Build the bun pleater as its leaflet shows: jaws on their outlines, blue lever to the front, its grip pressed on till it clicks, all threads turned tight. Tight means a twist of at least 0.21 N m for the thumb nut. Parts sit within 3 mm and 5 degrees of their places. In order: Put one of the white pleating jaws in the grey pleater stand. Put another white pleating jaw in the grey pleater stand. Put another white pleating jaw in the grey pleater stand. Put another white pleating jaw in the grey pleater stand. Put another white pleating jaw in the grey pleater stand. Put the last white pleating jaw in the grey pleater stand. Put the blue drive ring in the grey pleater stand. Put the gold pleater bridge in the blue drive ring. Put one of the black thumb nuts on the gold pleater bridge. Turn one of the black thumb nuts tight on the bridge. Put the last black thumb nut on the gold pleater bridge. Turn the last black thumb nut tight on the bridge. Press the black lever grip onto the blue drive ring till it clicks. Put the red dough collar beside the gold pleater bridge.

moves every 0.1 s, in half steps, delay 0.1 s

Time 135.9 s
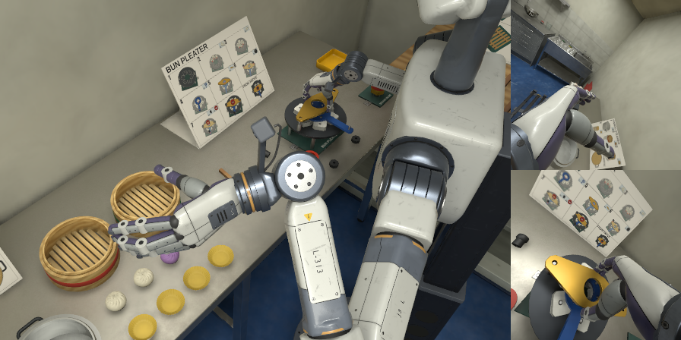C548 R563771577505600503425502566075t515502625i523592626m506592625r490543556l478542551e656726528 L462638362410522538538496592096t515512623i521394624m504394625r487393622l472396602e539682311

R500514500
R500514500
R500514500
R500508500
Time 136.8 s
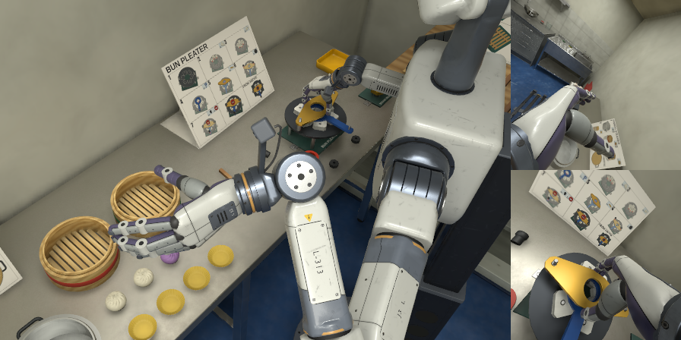C548 R563774577505600503425502566075t515501625i523591626m506591625r490543556l478542551e655726526 L462638362410522538538496592096t515512623i521394624m504394625r487393622l472396602e539682311

R500476500
R500472500
R500472500
R500474498
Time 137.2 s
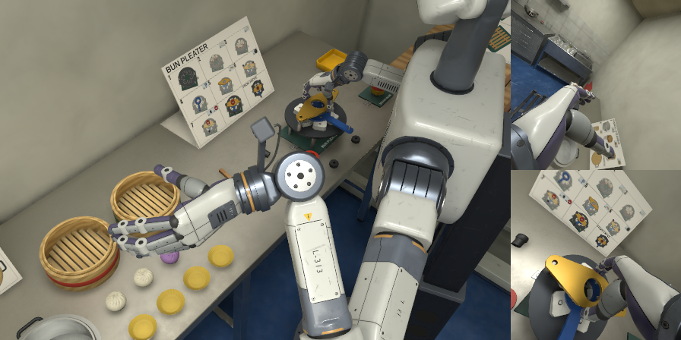C548 R564770577505600503425502566075t515501625i524591626m506591625r490543556l478542551e656726527 L462638362410522538538496592096t515512623i521394624m504394625r487393622l472396602e538682311

R500484500
R500494500
hold
Rt502515500
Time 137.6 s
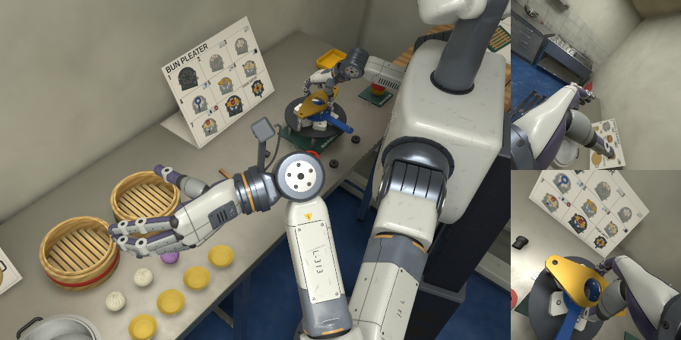C548 R564768577505600503425502566075t515501625i524591626m506591625r490543556l478542551e656725528 L462638362410522538538496592096t515512623i521394624m504394625r487393622l472396602e538682311

hold
hold
R498498498502500498500
R496498497
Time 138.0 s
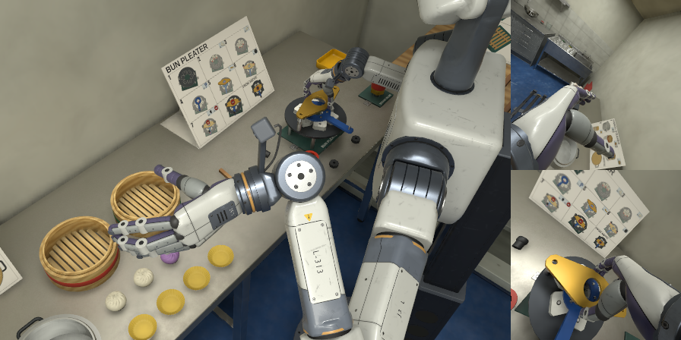C548 R564768577505600503425502566075t516501624i524592626m506591625r490543556l478542551e656725528 L462638362410522538538496592096t515512623i521394624m504394625r487393622l472396602e538682311

R496502497502500498500
R498504500t499515501i500493500
R500508500
R500508500
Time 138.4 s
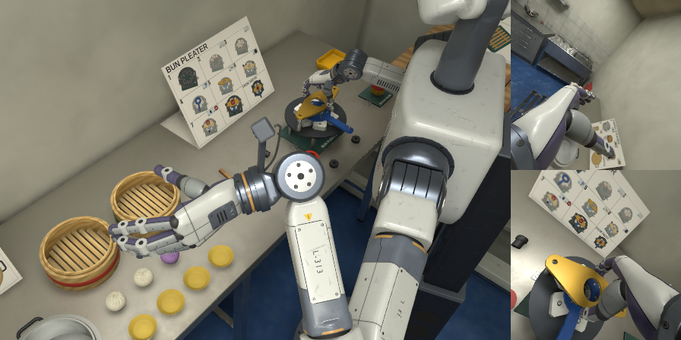C548 R563768576506600504425502566075t516501624i524591626m506591625r490543556l478542551e655725528 L462638362410522538538496592096t515512623i521394624m504394625r487393622l472396602e538682311

R500508498
R500506498
R502510500
R502514500
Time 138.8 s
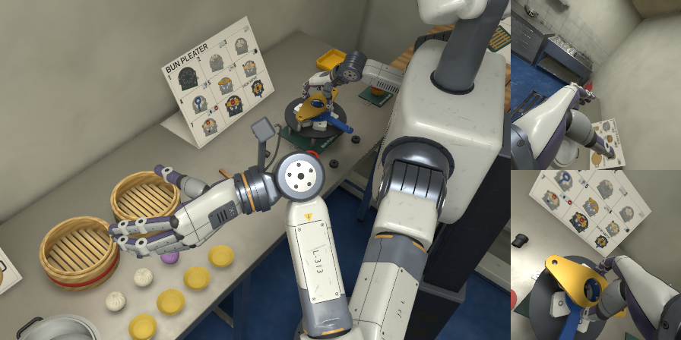C548 R563770576506600504425502566075t515501625i524591625m506591625r490543556l478542551e655726528 L462638362410522538538496592096t515512623i521394624m504394625r487393622l472396602e539682311

R502518500
R502524500
R502528500
R502526500
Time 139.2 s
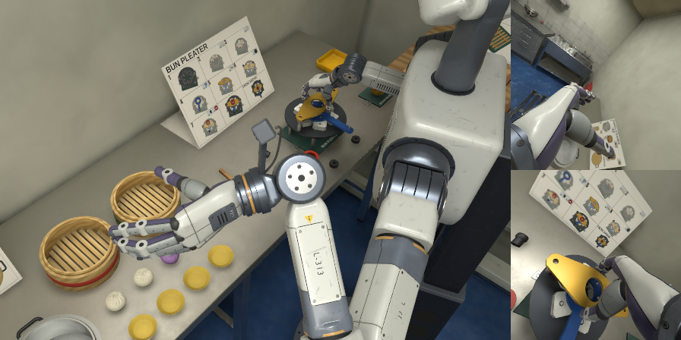C548 R563773576506600504425502566071t514503625i524590625m506587625r490543556l478542551e655726527 L463638361410521538538496592096t515512623i521394624m504394625r487393622l472396602e539682311

Rt502515499i499491500m500495499
R500506500t502515499i499490500
hold
Rm500497500
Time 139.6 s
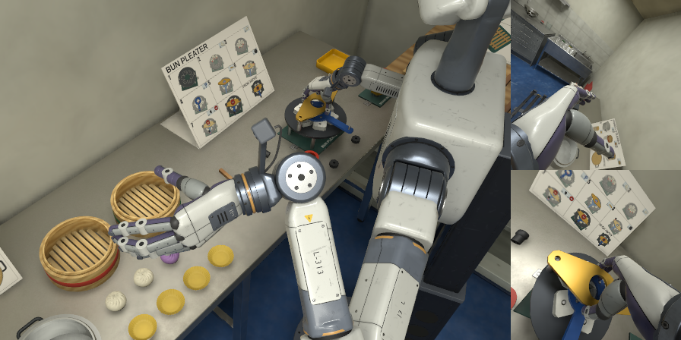C548 R563774576506600504425502566065t515506624i524589625m506582624r490543556l478542551e655727526 L463638361410522538538496592096t515512623i521394624m504394625r487393622l472396602e539682311

hold
R500500500
R500490500
R500480500
R500474502
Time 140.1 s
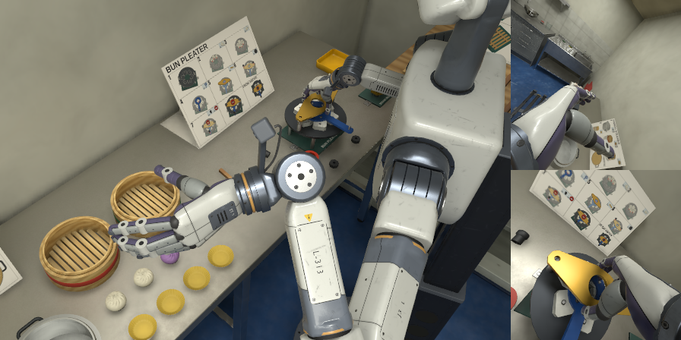C548 R563773576506600504425502566065t515505624i524589625m506582624r490543556l478542551e655727526 L462638362410522538538496592096t515512623i521394624m504394625r487393622l472396602e539682311

R500474500
R500472498
R500478498
R500488500
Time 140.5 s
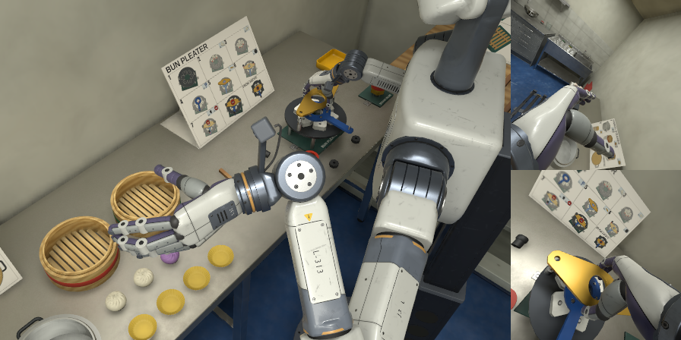C548 R563768576506600504425502566065t515505624i524589625m506582624r490543556l478542551e656726528 L462638362410522538538496592096t515512623i521394624m504394625r487393622l472396602e539682311

hold
hold
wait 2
R500504500
R502510500
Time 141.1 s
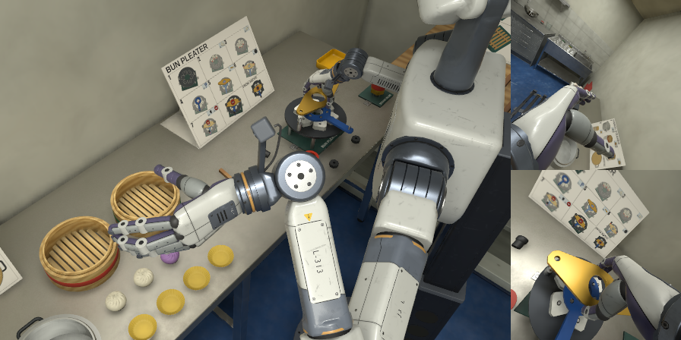C548 R563768576506600504425502566065t515505624i524589625m506582624r490543556l478542551e656725528 L462638362410522538538496592096t515512623i521394624m504394625r487393622l472396602e538682311

R502514500498502500500
R502514498
R502514498
R502514498500502502500
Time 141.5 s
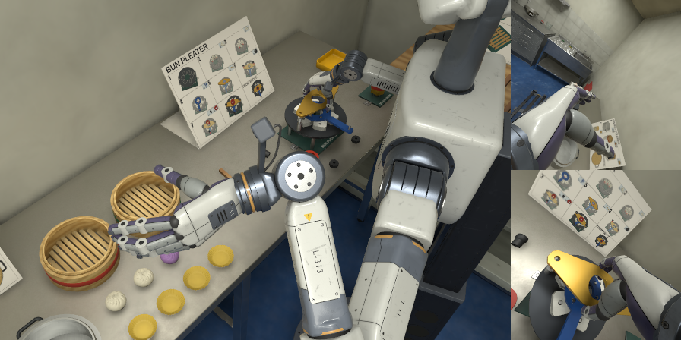C548 R563770576506600503426503567065t515505624i524589625m506582624r490543556l478542551e655726527 L462638362410522538538496592096t515512623i521394624m504394625r487393622l472396602e539682311

R502510500
R500508500
R500506500
R500506500
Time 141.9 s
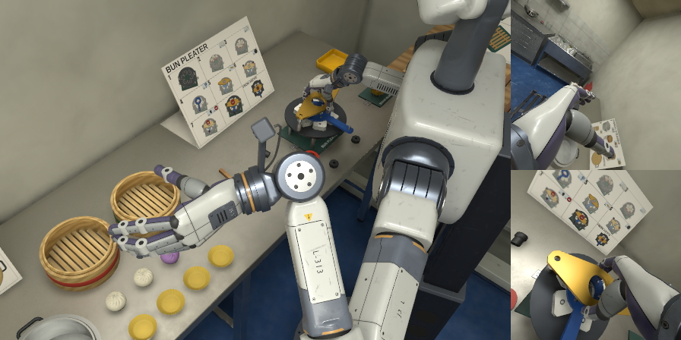C548 R564773576506600503426502568065t515505624i524589625m506582624r490543556l478542551e655727526 L462638362410522538538496592096t515512623i521394624m504394625r487393622l472396602e538682311

R500506500
R500506500
R500504500
R500504498
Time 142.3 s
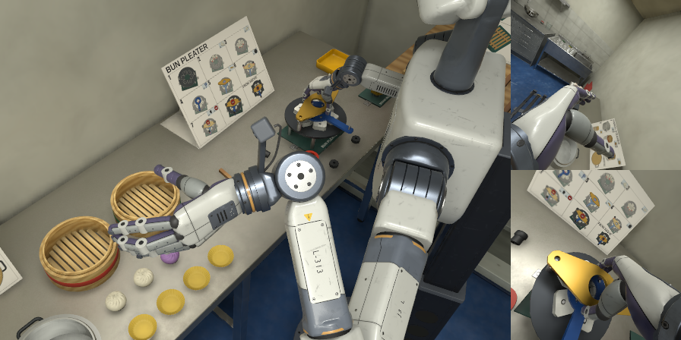C548 R564774576506600503426502568065t515505624i524589625m506582624r490543556l478542551e655727526 L462638362410522538538496592096t515512623i521394624m504394625r487393622l472396602e539682311

R500504498
R500504500
hold
hold
